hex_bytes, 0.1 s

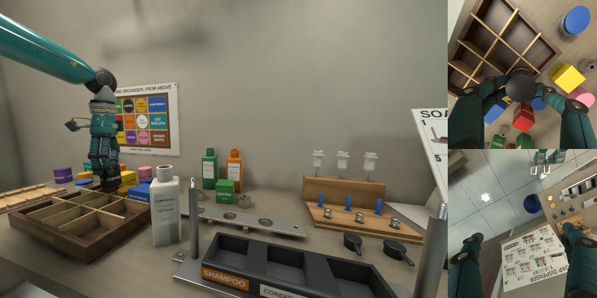R 470 -207 -7, 0 100 1, -76 -1 65, 126, tips 0 -75 146, 12 74 147, -12 74 147. L -330 111 420, 0 100 0, -30 0 95, 41, tips 0 29 145, 12 -29 146, -12 -29 146. Base. Head 40 8. Camera 220, 0 14 99, 100 0 0

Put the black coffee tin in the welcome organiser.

8008008008008008000008008008008008008008008008007FD80681F800800800CAC800800800800800800800800800800800800800800
